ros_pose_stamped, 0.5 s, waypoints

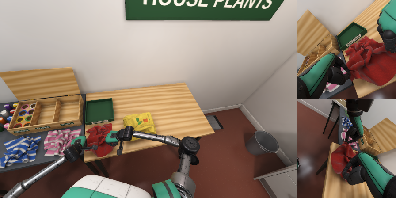R 449 -21 80, 1 1 -100, 43 90 1, 0, tips 16 40 122, 17 54 123, 7 45 63, -10 43 56, -22 41 51. L 478 143 78, 2 0 -100, -100 0 -2, 0, tips 16 -41 123, 17 -55 124, 7 -45 63, -11 -43 56, -22 -42 51. Base. Camera 86 -74 971, 60 -24 -76, -26 -96 10
right_pose: {position: {x: 0.4495, y: -0.0207, z: 0.0803}, orientation: {x: 0.222, y: 0.975, z: 0.004, w: 0.003}}
right_gripper: {position: 0.0000}
right_thumb: {thumb_x: 0.0158, thumb_y: 0.0402, thumb_z: 0.1222}
right_index: {index_x: 0.0166, index_y: 0.0541, index_z: 0.1234}
right_middle: {middle_x: 0.0067, middle_y: 0.0451, middle_z: 0.0626}
right_ring: {ring_x: -0.0099, ring_y: 0.0432, ring_z: 0.0557}
right_little: {little_x: -0.0216, little_y: 0.0415, little_z: 0.0512}
left_pose: {position: {x: 0.4776, y: 0.1434, z: 0.0779}, orientation: {x: -0.707, y: 0.707, z: -0.004, w: 0.007}}
left_gripper: {position: 0.0000}
left_thumb: {thumb_x: 0.0161, thumb_y: -0.0407, thumb_z: 0.1231}
left_index: {index_x: 0.0169, index_y: -0.0545, index_z: 0.1242}
left_middle: {middle_x: 0.0066, middle_y: -0.0449, middle_z: 0.0626}
left_ring: {ring_x: -0.0105, ring_y: -0.0431, ring_z: 0.0557}
left_little: {little_x: -0.0221, little_y: -0.0417, little_z: 0.0508}
base: {forward: 0.0000, left: 0.0000, turn_left: 0.000}

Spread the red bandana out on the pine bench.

right_pose: {position: {x: 0.4676, y: -0.0314, z: 0.1388}, orientation: {x: 0.244, y: 0.970, z: 0.019, w: 0.007}}
right_thumb: {thumb_x: 0.0159, thumb_y: 0.0481, thumb_z: 0.1193}
right_index: {index_x: 0.0177, index_y: 0.0463, index_z: 0.1204}
right_middle: {middle_x: 0.0066, middle_y: 0.0443, middle_z: 0.0631}
right_ring: {ring_x: -0.0100, ring_y: 0.0435, ring_z: 0.0554}
right_little: {little_x: -0.0209, little_y: 0.0406, little_z: 0.0519}
left_pose: {position: {x: 0.4854, y: 0.1497, z: 0.1365}, orientation: {x: -0.693, y: 0.720, z: -0.022, w: 0.023}}
left_thumb: {thumb_x: 0.0168, thumb_y: -0.0502, thumb_z: 0.1198}
left_index: {index_x: 0.0184, index_y: -0.0444, index_z: 0.1200}
left_middle: {middle_x: 0.0065, middle_y: -0.0447, middle_z: 0.0633}
left_ring: {ring_x: -0.0107, ring_y: -0.0434, ring_z: 0.0555}
left_little: {little_x: -0.0216, little_y: -0.0417, little_z: 0.0507}
base: {forward: 0.0000, left: 0.0001, turn_left: 0.000}
